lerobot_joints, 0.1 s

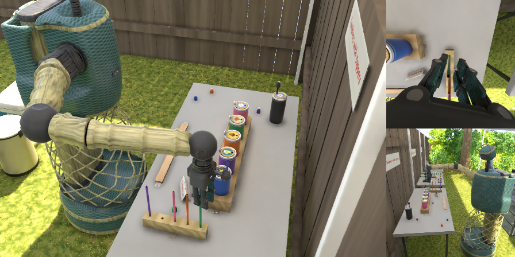R joints 114 59 62 80 102 83 -151, 822 -551 204, 3 -1 -100, -20 -98 0, 24. Torso joints 562. Base. Camera 1065 -1313 1147, -27 73 -63, 94 34 -1
{"j1.pos": 113.7, "j2.pos": 59.3, "j3.pos": 61.6, "j4.pos": 79.5, "j5.pos": 102.1, "j6.pos": 83.1, "j7.pos": -151.4, "grip.pos": 21, "t1.pos": 561.9, "forward.pos": 0.0, "left.pos": 0.0, "turn_left.pos": 0.0}

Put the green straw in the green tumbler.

{"j1.pos": 113.2, "j2.pos": 59.4, "j3.pos": 61.4, "j4.pos": 79.7, "j5.pos": 102.0, "j6.pos": 82.3, "j7.pos": -151.4, "grip.pos": 21, "t1.pos": 561.9, "forward.pos": 0.0, "left.pos": 0.0, "turn_left.pos": 0.0}
